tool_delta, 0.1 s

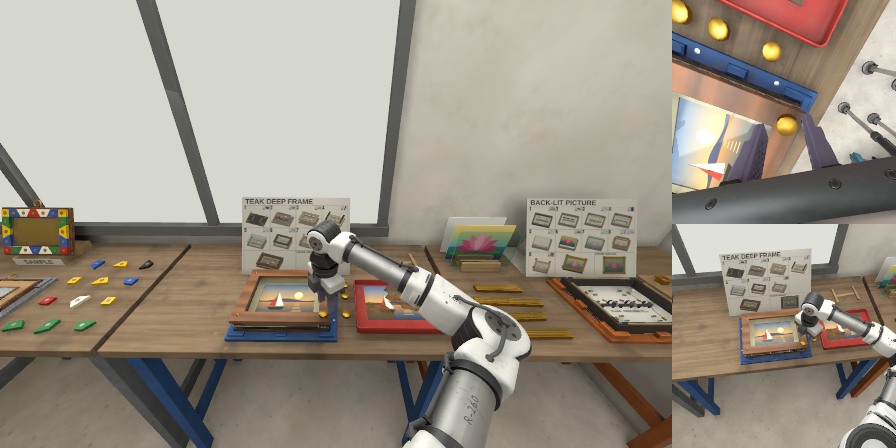R -27 530 458, 0 100 -1, 58 -1 -82, 38. Base. Camera 629, 0 51 86, 100 0 0

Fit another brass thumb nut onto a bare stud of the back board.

R527500494500500446503 B500500500
